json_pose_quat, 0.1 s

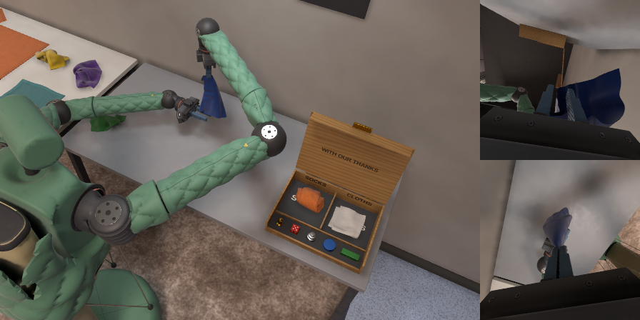R 812 -184 1181, -1 0 -100, -82 -57 0, 2. L 789 -180 959, -9 -100 0, 100 -9 0, 25. Base. Camera -353 -814 2258, 58 23 -78, 42 -91 4
{"right": {"position": [0.812, -0.184, 1.181], "rotation": [0.001, 0.886, -0.463, -0.003], "gripper": 0.002}, "left": {"position": [0.789, -0.180, 0.959], "rotation": [0.476, 0.522, 0.477, -0.523], "gripper": 0.025}, "base": [0.000, 0.000, 0.000]}

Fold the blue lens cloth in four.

{"right": {"gripper": 0.000}, "left": {"position": [0.789, -0.181, 0.955]}}
